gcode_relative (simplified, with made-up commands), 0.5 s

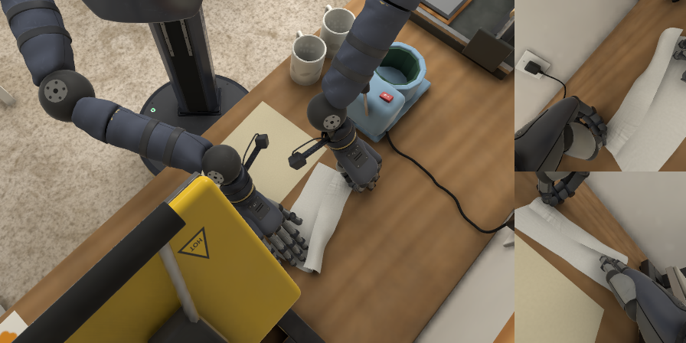R 560 250 -12, 10 -6 -99, 63 77 2, 30, tips 56 104 74, 26 144 97, 4 153 102, -18 145 97, -40 123 85. L 464 444 16, -11 8 -99, -71 -70 2, 0, tips 16 -45 119, 21 -56 123, 4 -60 123, -12 -60 122, -28 -62 109. Camera 760 238 859, -36 0 -93, 2 100 -1

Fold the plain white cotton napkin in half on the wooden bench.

T1 G91 G1 X0.0 Y0.1 Z0.0 A0.0 B0.0 C0.0 S27.4
T2 G91 G1 X-2.7 Y-1.4 Z3.0 A7.0 B-6.9 C-1.7 S16.8
T2 M100 (thumb) -1.5 15.4 4.3
T2 M100 (index) 0.1 -8.0 2.4
T2 M100 (middle) 0.0 -2.7 0.6
T2 M100 (ring) 0.0 -4.2 0.1
T2 M100 (little) -0.1 -5.0 0.0
